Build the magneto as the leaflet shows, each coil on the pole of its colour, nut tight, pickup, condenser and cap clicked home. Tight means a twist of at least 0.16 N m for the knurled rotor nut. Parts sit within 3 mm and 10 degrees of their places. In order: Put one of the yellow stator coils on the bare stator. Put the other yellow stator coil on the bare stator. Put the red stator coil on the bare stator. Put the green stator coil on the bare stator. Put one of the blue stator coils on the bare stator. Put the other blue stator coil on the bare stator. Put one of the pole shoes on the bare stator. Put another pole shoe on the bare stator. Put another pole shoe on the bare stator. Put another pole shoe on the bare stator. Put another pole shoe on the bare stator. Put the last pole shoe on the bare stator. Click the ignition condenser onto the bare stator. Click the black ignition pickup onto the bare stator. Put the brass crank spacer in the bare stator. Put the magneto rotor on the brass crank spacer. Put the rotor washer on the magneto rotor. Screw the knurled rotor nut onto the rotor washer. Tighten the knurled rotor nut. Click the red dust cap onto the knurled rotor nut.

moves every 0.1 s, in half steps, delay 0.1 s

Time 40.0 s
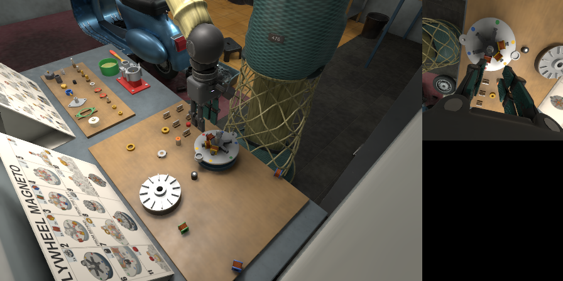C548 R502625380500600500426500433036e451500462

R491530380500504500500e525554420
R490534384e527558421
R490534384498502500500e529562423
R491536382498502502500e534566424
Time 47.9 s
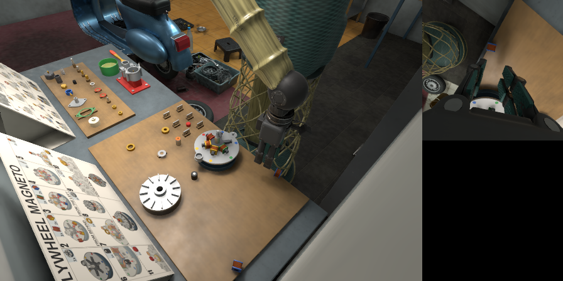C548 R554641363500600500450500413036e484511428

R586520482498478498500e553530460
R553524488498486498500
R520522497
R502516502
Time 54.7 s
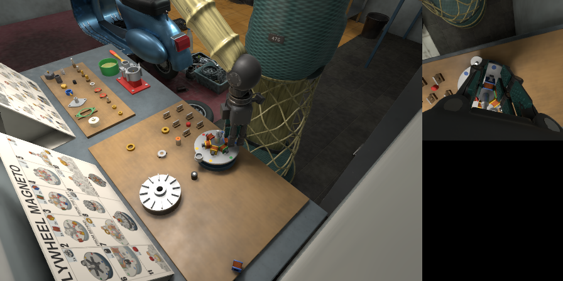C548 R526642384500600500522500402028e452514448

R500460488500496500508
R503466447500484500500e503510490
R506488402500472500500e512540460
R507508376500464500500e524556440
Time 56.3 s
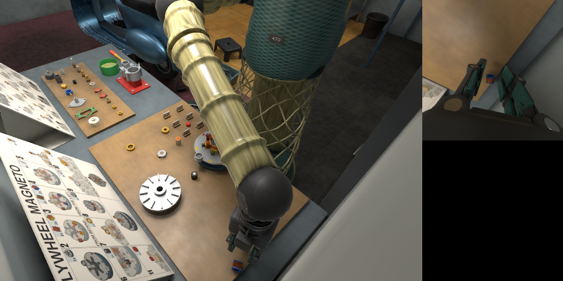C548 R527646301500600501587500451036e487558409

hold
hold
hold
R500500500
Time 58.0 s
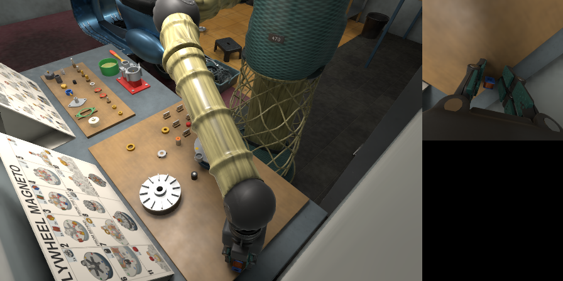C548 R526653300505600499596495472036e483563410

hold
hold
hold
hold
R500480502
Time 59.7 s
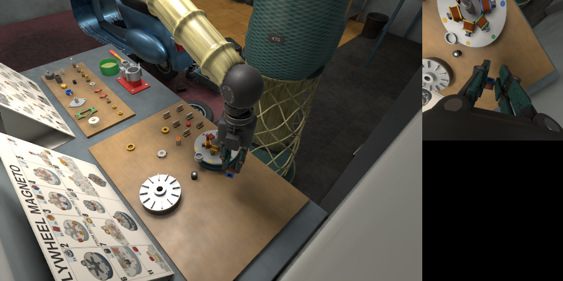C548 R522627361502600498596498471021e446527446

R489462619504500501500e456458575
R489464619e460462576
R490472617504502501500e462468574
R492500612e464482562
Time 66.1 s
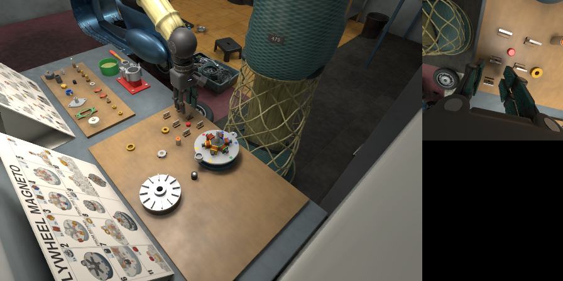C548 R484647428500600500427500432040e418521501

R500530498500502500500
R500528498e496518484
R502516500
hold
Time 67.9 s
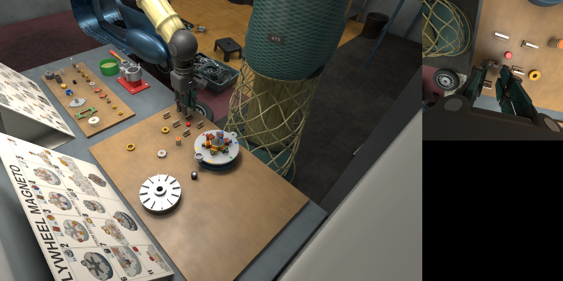C548 R487644422500600500426500433025e422518493

R550452396500498500500e547474419
R547456404e544482427
R541462417e538488440
R527486446
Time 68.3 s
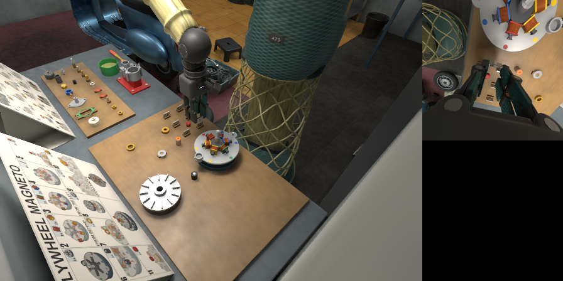C548 R497634400499600501427500432025e432514476

R512508472
R503514492
R500510500
hold
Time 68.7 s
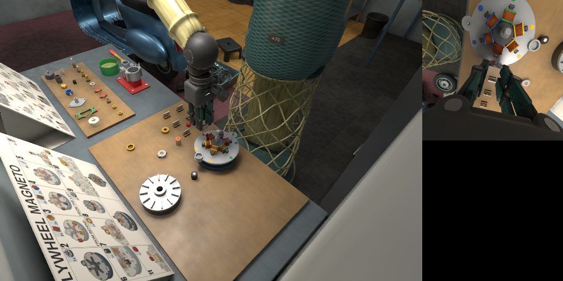C548 R499635394500600500427500432025e433515473

R502502500
hold
hold
hold
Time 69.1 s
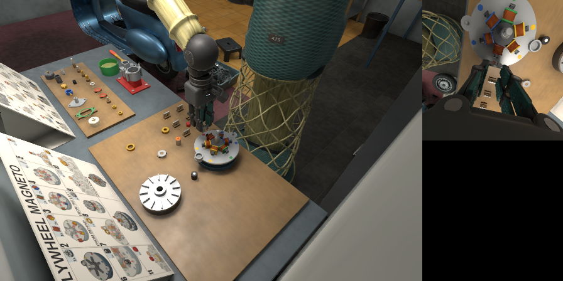C548 R499635394500600500427500432025e433515472

hold
hold
R507504493
R514510488
R514510488
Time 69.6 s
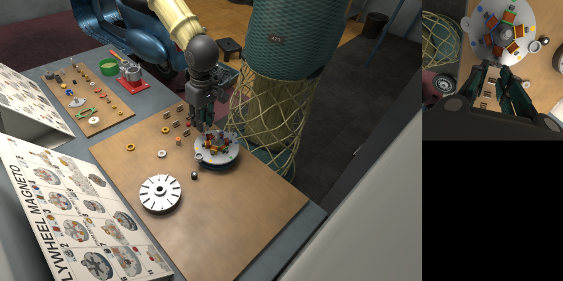C548 R501637393500600500427500432025e434515470

R507508493
R502506498
R502508502
hold
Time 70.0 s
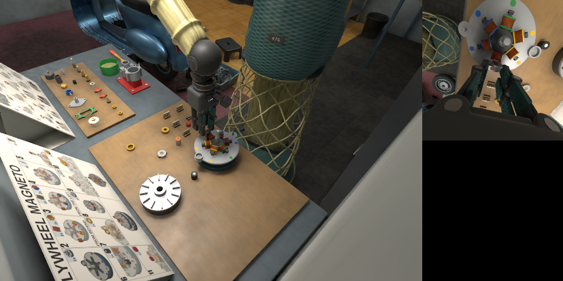C548 R501638392500600500427500432025e435516468

R504506501
R502508502
R500514500e492512497
R498516500e493514495
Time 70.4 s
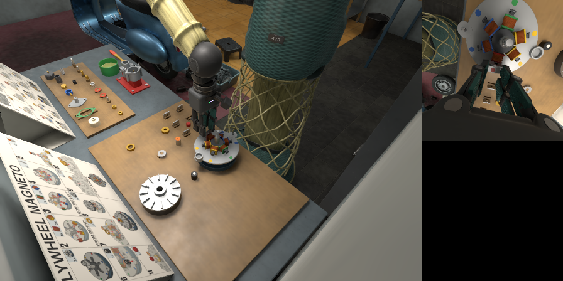C548 R502641392500600500427500432025e435517467

R500516500
hold
hold
hold
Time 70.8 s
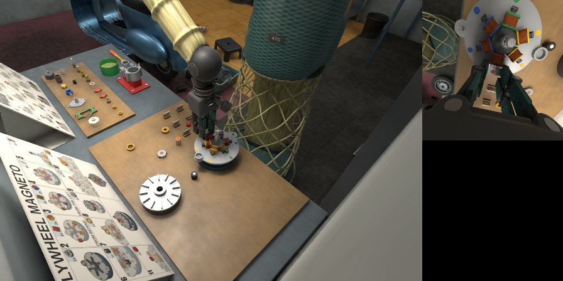C548 R502642392500600500427500432025e435518466

hold
R500502500500500500510
R500500500500500500507
hold
hold
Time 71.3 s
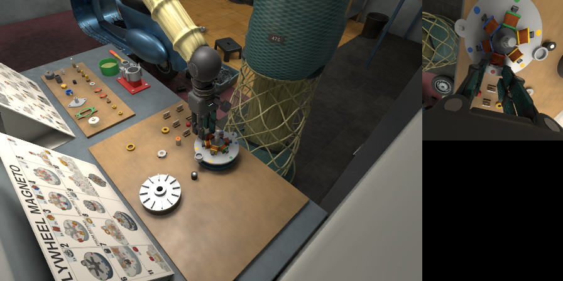C548 R502642392500600500427500432032e435518467

hold
hold
R502482500
R501468506500500500508
R500474540e487484536
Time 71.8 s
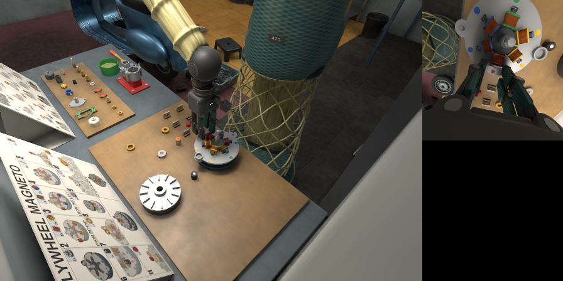C548 R502640392500600500427500432032e435516468

R497494575e477490550
R495522581e476500542
R495540567e483510521
R499542538e490514501
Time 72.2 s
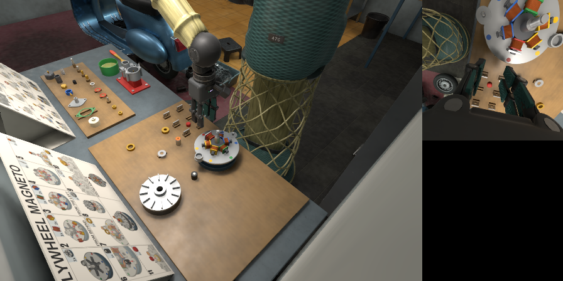C548 R501641407500600499427500432040e430516477

R502532512e499512490
R502516502e501508490
R500504500
hold
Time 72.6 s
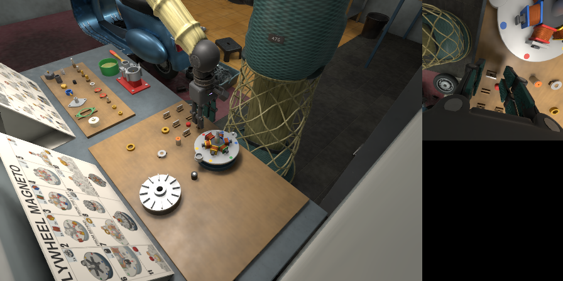C548 R501646410500600500427500432040e430517475

hold
hold
R500514498
R500528498500498500500
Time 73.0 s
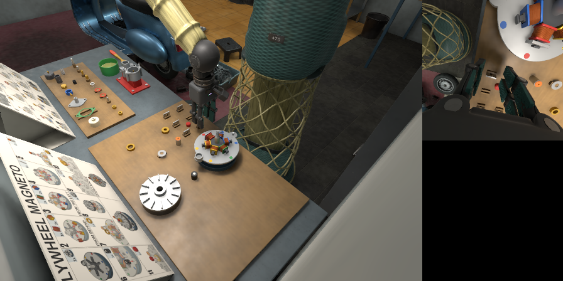C548 R501647410500600500427500432040e430518475

R500532498
R500526498
R500514500
hold
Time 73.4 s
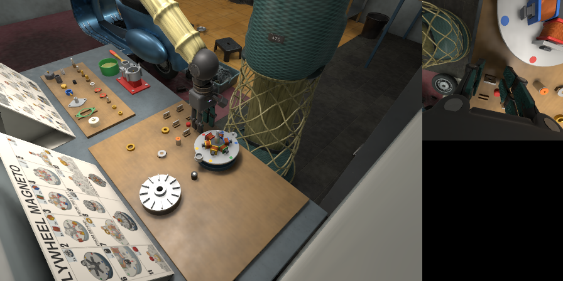C548 R501653410500600500427500431040e430520471

hold
R502500500500500500460
hold
hold
hold
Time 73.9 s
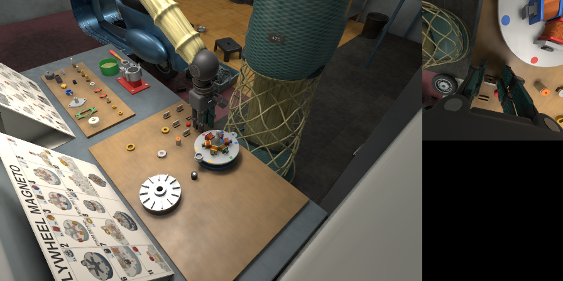C548 R501653410500600500427500431025e430520471

hold
R500500500
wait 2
R500480500e496494513
R504458497500498500500e497484521
R518430487500484500500e508470517
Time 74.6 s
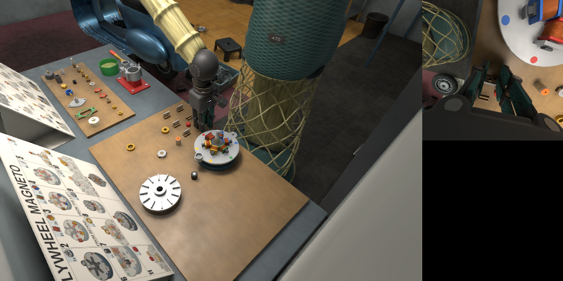C548 R501649409500600500428500431025e430519474

R537416473500466502500e519466503
R564430453500442502500e532480467
R584456436500422500500e543500433
R591478427502414500500e549514416
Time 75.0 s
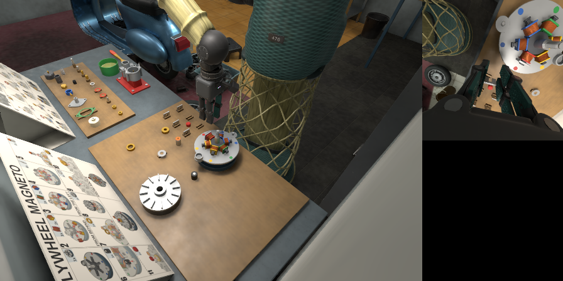C548 R511635402499600500454499411025e436514467

R587486429500416498500e547520421
R576490441500428498500e541522432
R560494455498442498500e533522447
R536508473498464498500e519520465
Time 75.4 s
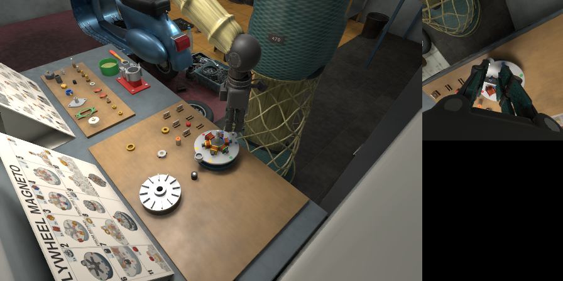C548 R528632388500600501510501401025e446519452

R516518486498484500500e509516479
R503516495e503512490
R500510500500498500500e499506496
R500504502
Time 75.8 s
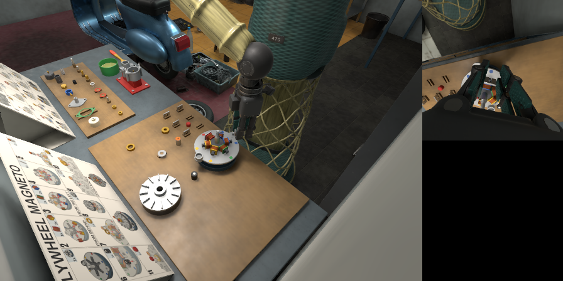C548 R531635385500600500522500402025e447521449

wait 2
R500500500
hold
R502500500
hold
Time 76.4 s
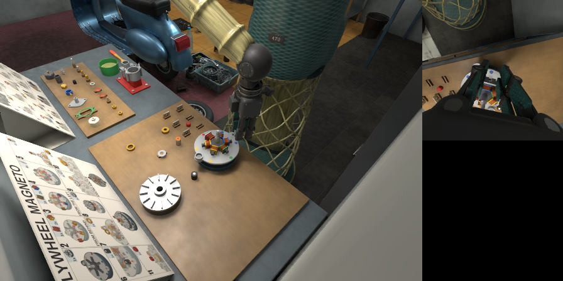C548 R531636385500600500522500403025e447521449

hold
hold
R488504498
R475508495
R479508495
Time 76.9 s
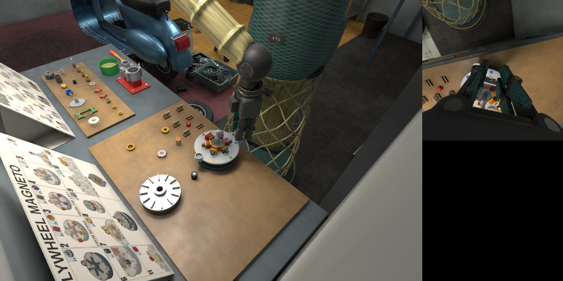C548 R530636385500600500522500403025e446522450

R490506497
R498506498
R500508498
R500506498
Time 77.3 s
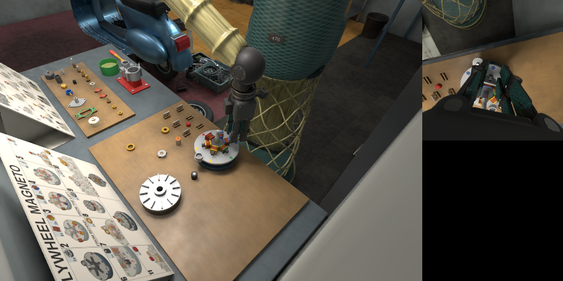C548 R527638384500600500522500403025e445523449

R500506498
R502508500
R502514500
R500516500
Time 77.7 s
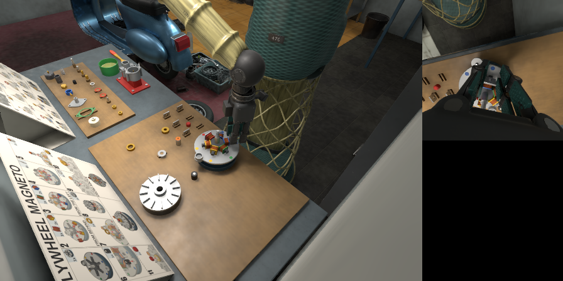C548 R527640384500600500522500403025e446523449

R500514500
R502508502e496510499
hold
hold
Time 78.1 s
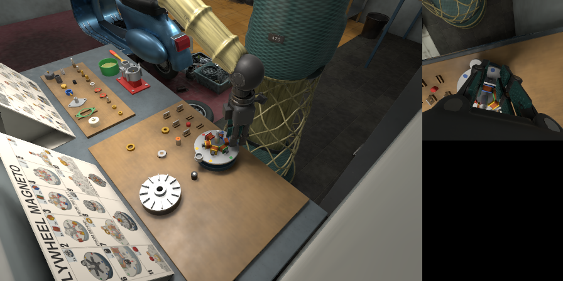C548 R527642384499600500522500403025e445525448

hold
R500502500500500498510
R500502500500500498507
R500500500
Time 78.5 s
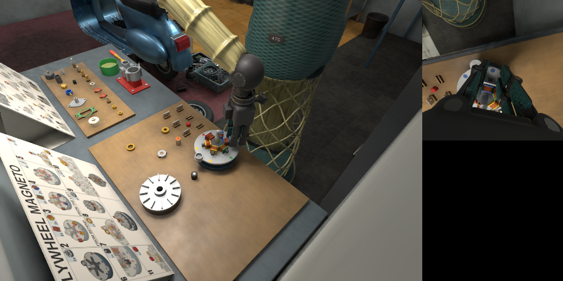C548 R527642384500600500523500403035e445525448

hold
hold
hold
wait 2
R500480500
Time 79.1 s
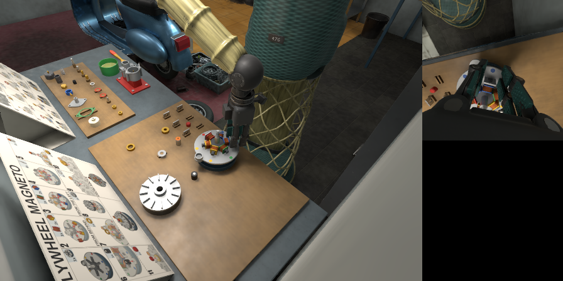C548 R527642384500600500522500403033e445525448

R498456500500502500500
R489426506500510500500e491462536
R474412514500524500508e483454553
R437436527500550500500e466460574
